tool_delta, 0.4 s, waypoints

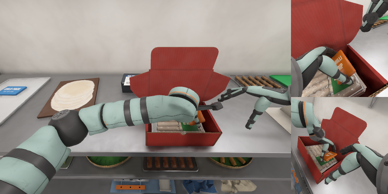R 261 250 250, -37 93 5, -38 -20 90, 81, tips 13 -10 103, 18 89 104, 3 90 106. L 189 341 319, 52 85 1, 1 1 -100, 71, tips 12 6 104, 17 -80 105, 3 -75 105. Base. Head 0 24. Camera 1282, 0 62 79, 100 0 0

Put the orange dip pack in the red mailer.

R501500500500500500499t500500500i500501499m500500500 L490500520500499500485t503461500i499532498m500506499 B500499500
